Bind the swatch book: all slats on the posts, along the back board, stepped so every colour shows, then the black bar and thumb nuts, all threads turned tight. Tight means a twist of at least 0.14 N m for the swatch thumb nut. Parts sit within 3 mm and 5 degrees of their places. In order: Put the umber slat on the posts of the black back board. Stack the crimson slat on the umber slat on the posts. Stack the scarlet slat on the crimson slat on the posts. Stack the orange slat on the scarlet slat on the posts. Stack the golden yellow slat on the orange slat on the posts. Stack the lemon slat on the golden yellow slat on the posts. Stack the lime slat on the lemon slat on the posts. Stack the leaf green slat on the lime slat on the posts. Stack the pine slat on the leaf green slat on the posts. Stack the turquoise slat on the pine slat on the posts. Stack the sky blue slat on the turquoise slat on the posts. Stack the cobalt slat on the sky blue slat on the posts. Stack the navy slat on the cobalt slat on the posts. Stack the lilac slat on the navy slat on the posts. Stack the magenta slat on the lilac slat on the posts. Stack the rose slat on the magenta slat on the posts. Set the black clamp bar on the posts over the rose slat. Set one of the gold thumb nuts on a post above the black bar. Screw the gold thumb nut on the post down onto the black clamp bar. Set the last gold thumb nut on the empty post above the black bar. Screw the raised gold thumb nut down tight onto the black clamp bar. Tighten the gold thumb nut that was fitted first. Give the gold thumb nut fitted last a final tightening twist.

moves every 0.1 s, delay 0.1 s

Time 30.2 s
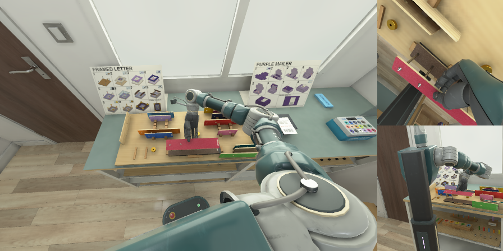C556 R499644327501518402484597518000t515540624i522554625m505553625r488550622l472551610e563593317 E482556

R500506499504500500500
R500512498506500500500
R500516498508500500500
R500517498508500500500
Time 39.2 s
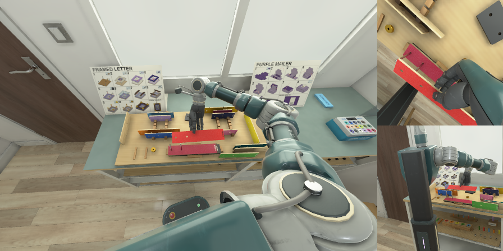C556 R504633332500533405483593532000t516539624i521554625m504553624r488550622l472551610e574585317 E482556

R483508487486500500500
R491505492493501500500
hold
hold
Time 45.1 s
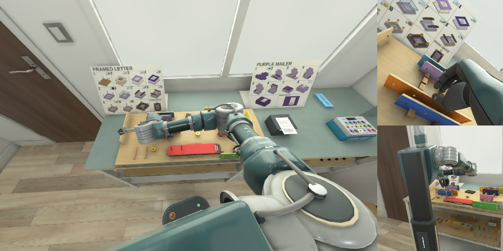C556 R452644348496598521496478598008t516535625i522559626m504559625r487559621l472562610e537592322 E482556

hold
R500500499
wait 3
R499500499
hold
hold
R500500499
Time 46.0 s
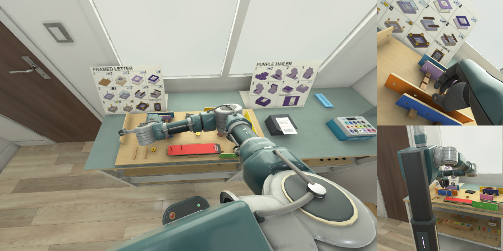C556 R452645348496598522496478597008t516535625i522559626m504559625r487559621l472562610e536593322 E482556

hold
R499502499
R499506499
R499510499500499501500
R499512499
R499512499
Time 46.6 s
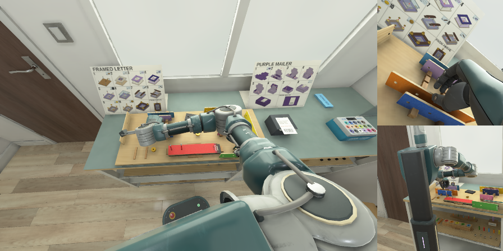C556 R451647348495598522495478597008t516535625i522559626m504559625r487559621l472562610e537594321 E482556

R499510499
R499507499
hold
Rt499499500
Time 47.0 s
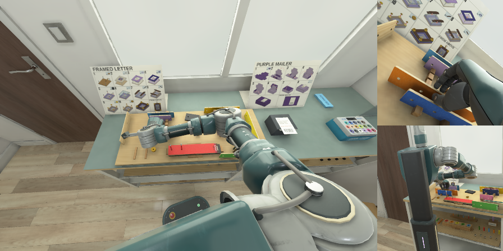C556 R451652348495597522495478597008t516536625i522559626m504559625r487559621l472562610e537596320 E482556

Rt499504500i499496500m500497500r501497500l500496500
Rt500506500i499494500m500495500r501495500l500494500
Ri500494500m500495500r500495500l500494500
Rt500500499i500494500m500494500l500495499
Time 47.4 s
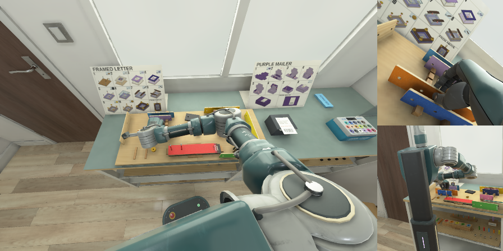C556 R451652348495598521495478597003t515538625i521556626m504556626r488557622l472558610e537596320 E482556

Rt500507498i500496499m500499499r500499500l500495499
R500500499t501514495i499495497m500499498r500498499
Rt502520493i499494497m500499498r500498499
Ri499492496m501497498
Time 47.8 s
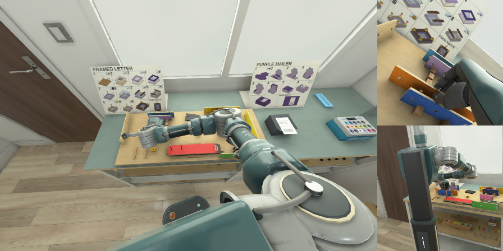C556 R451652348495598521495478597000t515539625i521554626m504554625r487555622l472552609e537596320 E482556

Rr501497499
Rl501499500
hold
hold
R499494499e499495503
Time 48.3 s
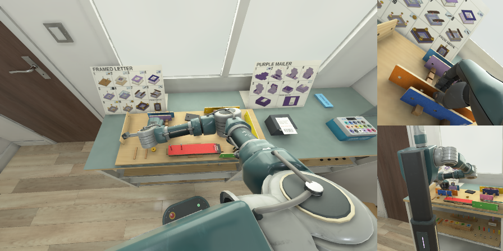C556 R451652348495598521495478597000t515540625i520554625m505555625r488555622l472551609e537596320 E482556

R499489499500500500500
R499482500498497499500
R500478500496494498500
R500474500493491497500
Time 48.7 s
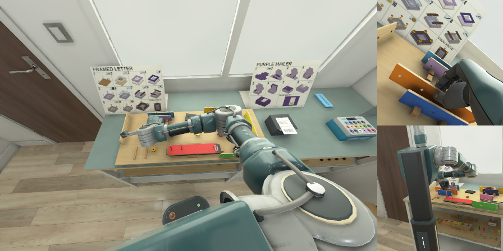C556 R451648348495598520493480598000t515540624i520554625m505555625r488555622l473551609e537593321 E482556

R501472499490489496500
R505465498488492497500e512475511
R511462496486496498500e513475510
R518474493482498497500e517482506
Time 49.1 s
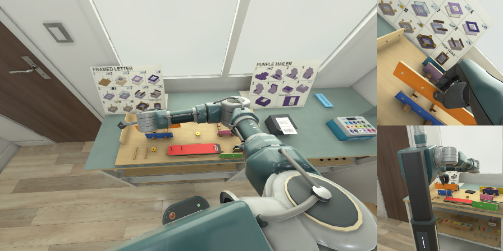C556 R453636347498600506480493598000t515541624i520555626m505555625r488553621l473551609e541585325 E482556

R523490491477500497500e520490502
R526498490474501497500
R527500490473501497500
R527502489473500498500
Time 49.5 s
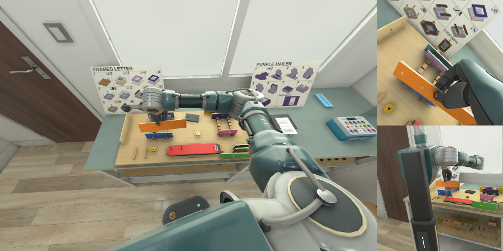C556 R462629343501597475479524595000t515541624i520555626m505555625r488553621l473551609e549580327 E482556

R527502489474500498500
R527502489474501498500
R527502489473501498500
R527503489473501499500
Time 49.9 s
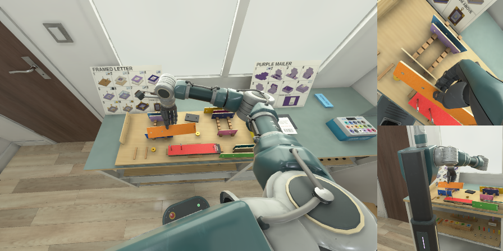C556 R474629338504580440481559578000t515541624i520555626m505555625r488553621l473551609e557581325 E482556

R526502489474501500500
R527503488474500499500
R526503488474500499500
R525507489475500500500t501515494i500489496
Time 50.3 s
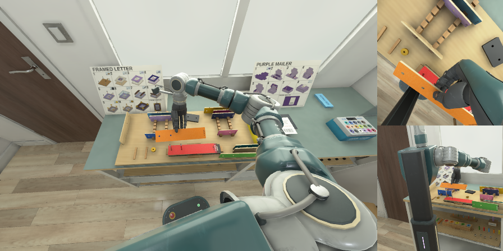C556 R486629333504551414483585550000t515541624i520555626m505555625r488553621l473551609e561584322 E482556

R523511490477500500500
R517514491483500500500
R510514493489500500500e498506498
R505509496
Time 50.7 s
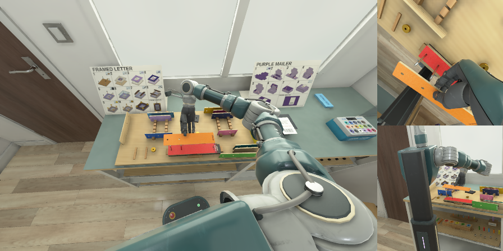C556 R495633328503521402482596520000t516541624i521555626m505555625r488554621l473551609e562589319 E482556

hold
hold
hold
R499503499502501497500
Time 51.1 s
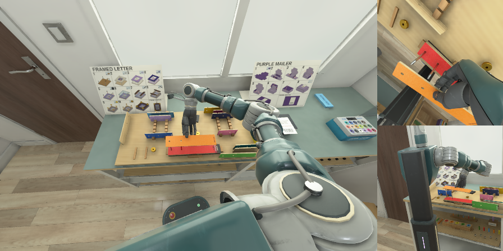C556 R497635327503516401482597516000t516541624i521555626m505555625r488554621l473551609e563589319 E482556

R499506498504502495500
R499509497505502495500
R499510497505502495500
R499510498504502497500
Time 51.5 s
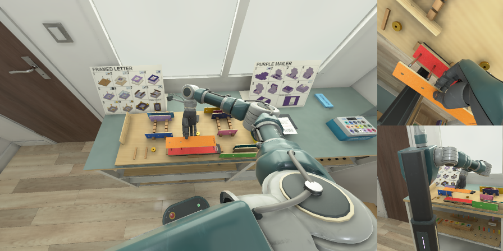C556 R497638327502522402489597521000t516541624i521555626m505555625r488554621l473551609e563589319 E482556

R499510498503501499500
R500509498
R500507499501500500500
hold
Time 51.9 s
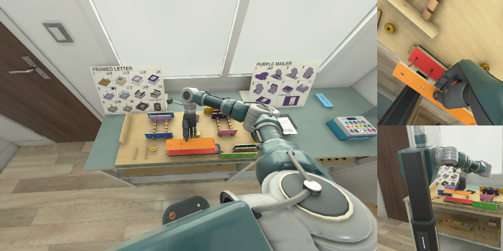C556 R497642327501525403491597524000t516541624i521555626m505555625r488554621l473551609e563590319 E482556

R499500499501500500500
hold
hold
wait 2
R499503498502500500500
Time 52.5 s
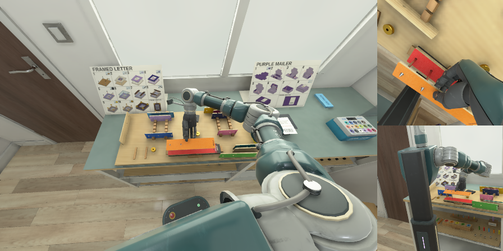C556 R497643327501526403491596525000t516541624i521555626m505555625r488554621l473551609e563590318 E482556

R499507498504500500500
R500512498506500500500
R500515498508500500500
R500516497509500500500
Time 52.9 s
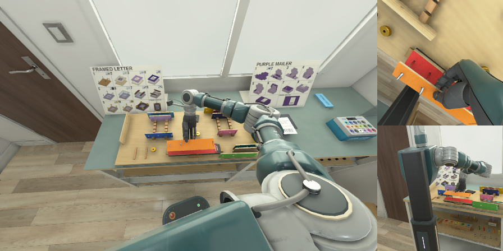C556 R497646327501531405491595530000t516541624i521555626m505555625r488554621l473551609e564591318 E482556

R499516498508500500500
R499512498505500500500
R499508498503500500500t501512496i499492497m500498499
R500504498502500500500t500504499i500497499m500499500r500499500
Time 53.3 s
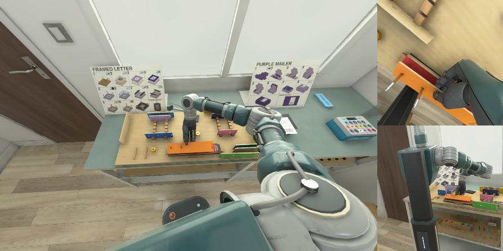C556 R496653327501540409490591540000t516541624i521555626m505555625r488554621l473551609e566592316 E482556

Rt500499500i500501500m500501500r500501500l500501500
Rt500499500m500502500r500502500l500502500
Rt500499500i500502500m500502500r500503500l500503500
Rt500498500i500503500m500503500r500503500l500503500
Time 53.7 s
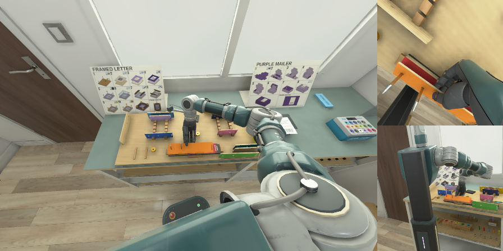C556 R497654327501542409490590542002t516538625i521556626m505556625r488555622l473552609e566592316 E482556

Ri500503500m500504500r500503500l500503500
hold
R499500499m500504501
hold
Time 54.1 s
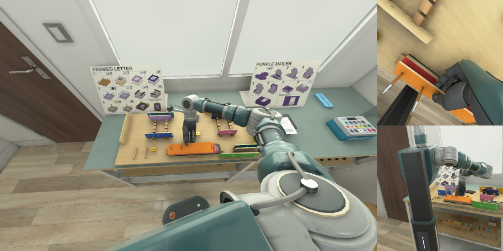C556 R497654327501542409490590542007t515537625i521559626m505558624r488558622l473555609e566592316 E482556

hold
hold
R499499503
R499497507m500504502
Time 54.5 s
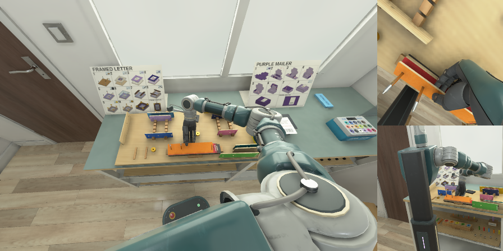C556 R497654327501542409490590542007t516537625i521560626m505558624r488558622l473556609e566592316 E482556

R499489511503500500500m500501501
R500478513506500500500m500497500
R502463512510501500500t500499500
R507455511515501501500t500498500r500501500l500505500
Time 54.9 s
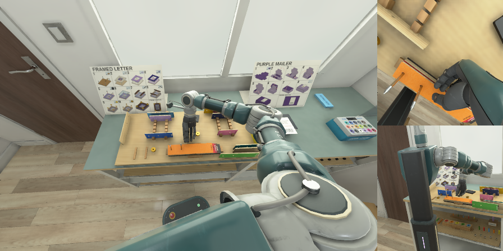C556 R496650331501546411490589545008t516537625i521560626m505560626r488558622l473556609e566590317 E482556

R517463518520501501500i500499500e528474499
R527478528523502500500m499501500l500504500
R534489535524502500500
R538494538525501501500l500501500
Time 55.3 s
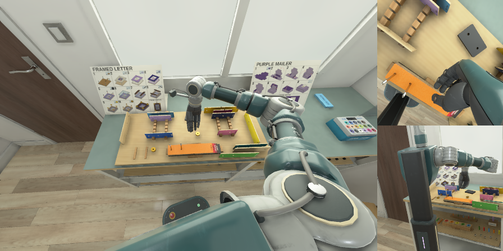C556 R503636341499568427491573568009t515535625i521559626m504558625r488559622l473560609e577580317 E482556

R540496539526501501500
R541497538526501501500
R540497538527501500500
R540497538527501500500
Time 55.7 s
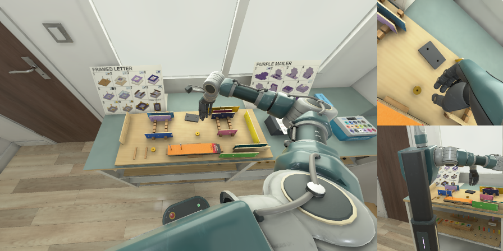C556 R520634359497590457491542590009t515535625i521559626m504559625r488559622l473561609e591574309 E482556

R540498538526502501500
R540500538526502501500e521490479
R536504535524502501500
R531510530521501501500
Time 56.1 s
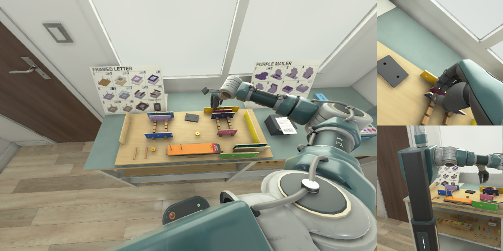C556 R537634378496600495493505600009t515535625i521559626m504559625r488559622l473561609e601570300 E482556

R523518523516501501500
R516523515512501500500
R509521508507501500500
R504515504504501500500
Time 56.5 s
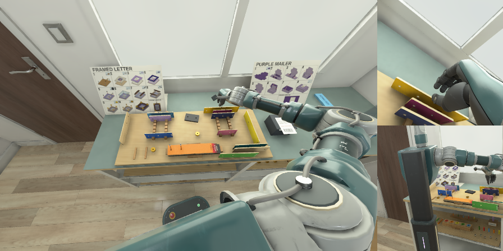C556 R548640389495598519494481598009t515535625i521559626m504559625r488559622l473561609e603572296 E482556

hold
R500502499
hold
hold
hold
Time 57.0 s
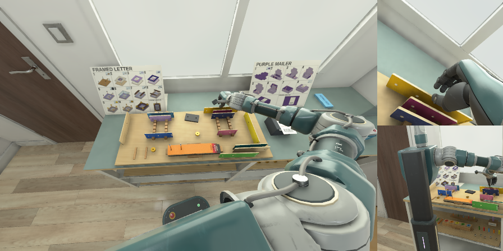C556 R549645391495597522495478597009t515535625i521559626m504559625r488559622l473561609e603575296 E482556

hold
hold
R499498499
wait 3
R500503498
R500507498
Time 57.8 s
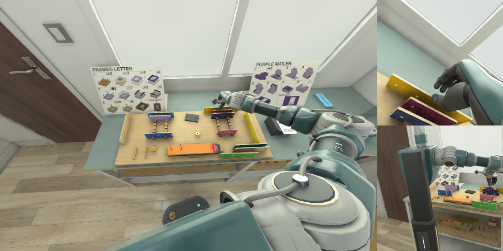C556 R549644391495597522495478597009t515535625i521559626m504559625r488559622l473561609e603575296 E482556

R500511498
R499512499
R499512499
R499509499
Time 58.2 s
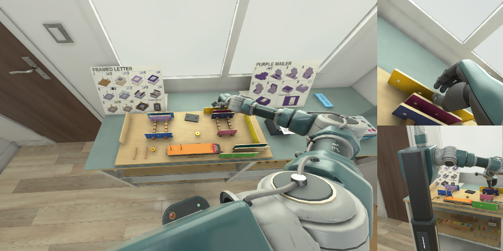C556 R549649391495597522495478597009t515535625i521559626m504559625r488559622l473561609e602577296 E482556

hold
Rt499500500
Rt499503500i500496500m500497500r500497500l500498500
Rt500505500i500493500m500494500r500495500l500496500
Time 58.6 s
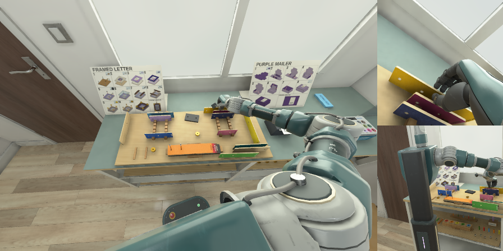C556 R549651391495597522495478597008t515536624i521559626m504559625r488559622l472561609e601578296 E482556

Rt500505500i500493500r500495500l500496500
Rt500502500i500495499m500494500r500495500l500496500
Rt501507498i499495498m500499499r500493500l500492500
Rt501513495i499494497m501499498r500498499
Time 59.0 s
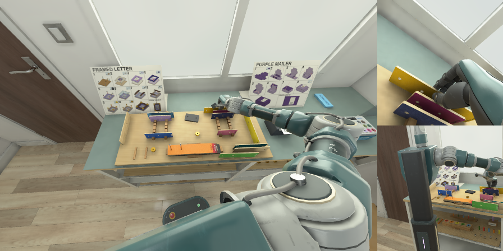C556 R549651391495597522495478597001t515537625i521553626m503553626r487554622l472556609e601578296 E482556

Rt502519492i499492496m501498497r500497499
Rt502518493r501496498
Rt502516494m500497499r501496498
Ri499491497
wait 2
R499494499
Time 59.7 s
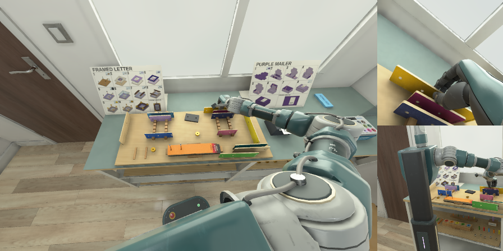C556 R549651391495597522494478597000t515539624i521553626m504554625r487554622l472550609e601578296 E482556

R499488498
R500482499498497499500
R500477499496494498500
R499475500493491497500
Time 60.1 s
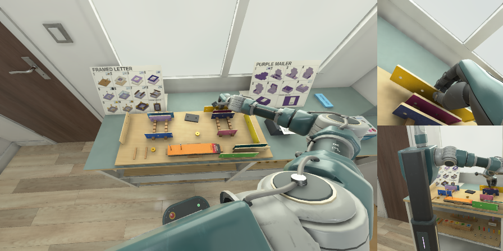C556 R550647390495598521493479597000t515539624i521553626m504554625r487554622l472550609e602576296 E482556

R497474498490489496500
R491470492487491497500e499480509
R483468482484495498500e497483510
R475477473480498497500e491494513
